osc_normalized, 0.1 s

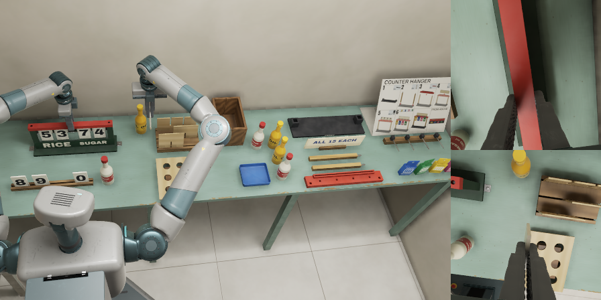R 626 -275 308, 0 0 -100, 0 -100 0, 4. L 707 55 159, 0 -1 -100, 100 0 0, 25. Base. Camera -520 -216 1699, 55 -20 -81, -16 -98 13

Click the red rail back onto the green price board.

[-0.027, -0.068, -0.019, -0.027, 0.006, 0.000, 1.00, 0.000, -0.001, 0.000, 0.013, -0.003, 0.000, 0.06, 0.000, 0.000, 0.000]
